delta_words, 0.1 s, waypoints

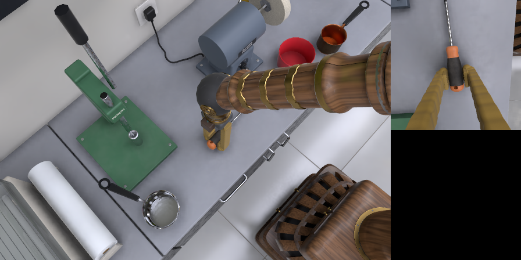R 15 944 309, 0 100 0, 76 0 -65, 31. Camera 968, -5 94 34, 100 5 0

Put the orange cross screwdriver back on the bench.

R up 1 tipaway 0 open 21
